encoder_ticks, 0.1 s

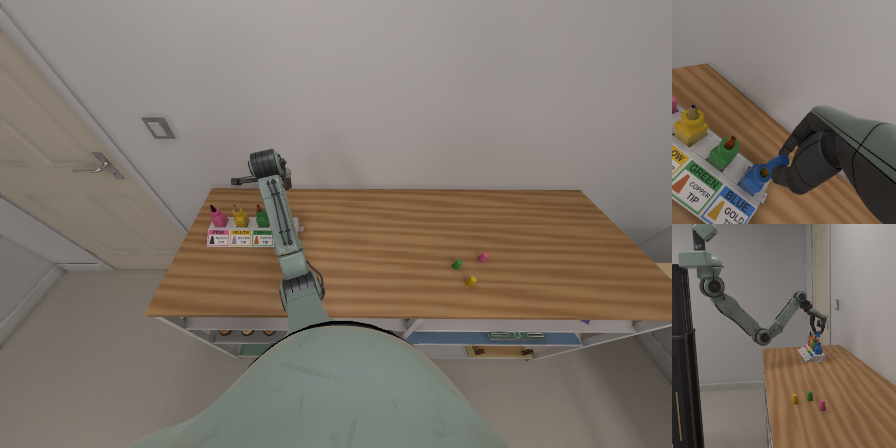R joints -24 37 100 -9 -100 11, 687 260 186, 0 0 -100, 99 16 0, 7, tips 20 38 148, 21 75 150, 8 54 76, -13 52 67. Torso joints 663. Base. Head 5 50. Camera 107 6 758, 64 5 -77, 8 -100 0
1771,2466,3184,1944,907,2168,7,20,38,148,21,75,150,8,54,76,-13,52,67,663,0,0,2048,2100,2621

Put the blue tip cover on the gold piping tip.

1771,2459,3181,1944,917,2170,0,21,48,146,23,65,147,8,53,77,-13,51,68,663,0,0,2048,2102,2621
